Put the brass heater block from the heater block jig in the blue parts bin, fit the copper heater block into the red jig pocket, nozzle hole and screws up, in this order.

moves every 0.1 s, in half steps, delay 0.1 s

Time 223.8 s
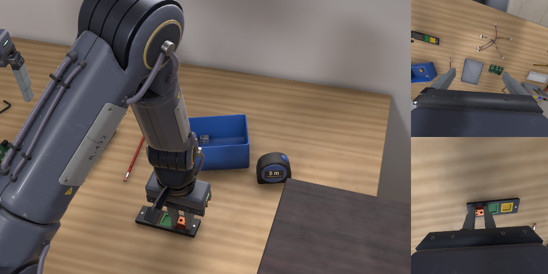C544 R474709404498600508406495533019e472577373 L395645431500600500401500515110e338557385

R500502500489500497500
R500502500
hold
R499500498
hold
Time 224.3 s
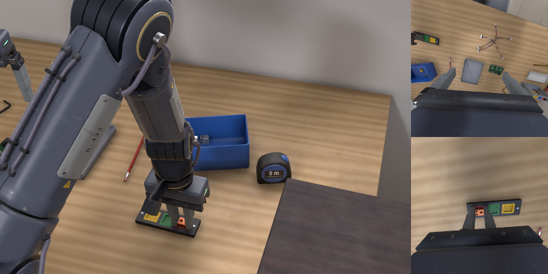C544 R474710404500600500406500533019e470578377 L395645431500600500401500516110e338557385

hold
R499500498500500500513
hold
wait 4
R497490499
R497476499
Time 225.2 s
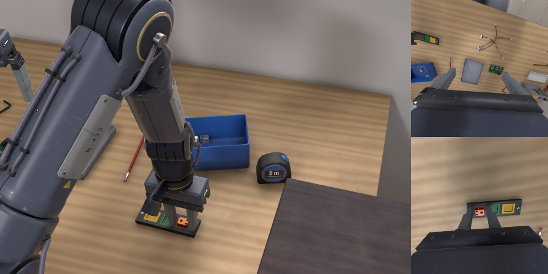C544 R474710404500600500406500533032e470578377 L395645431500600500401500516110e338557385

R497452499
R497430499
R497418499
R497416499
R499428498
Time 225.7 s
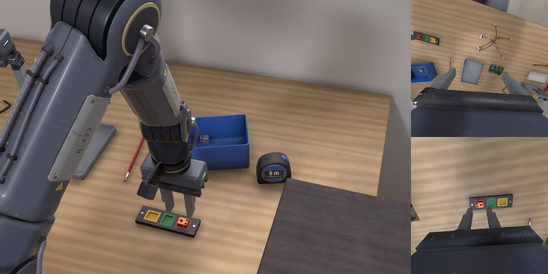C544 R474697404500600501406500533032e468569367 L395645431500600500401500516110e338557385

R499446498
R499468498
R497486499
hold
hold
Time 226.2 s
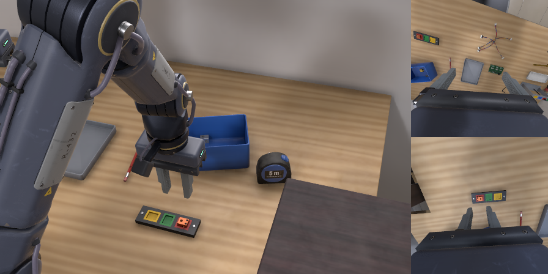C544 R474685404500600500406500533032e465562359 L395645431500600500401500516110e338557385

hold
hold
hold
R499498498
hold
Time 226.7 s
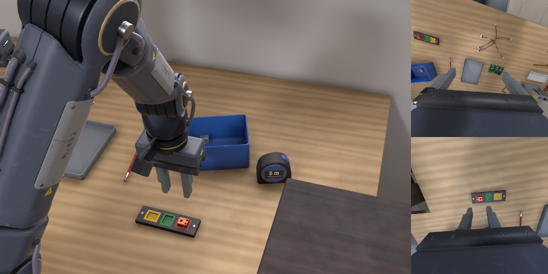C544 R474685404500600500406500533032e465562359 L395645431500600500401500516110e338557385

hold
hold
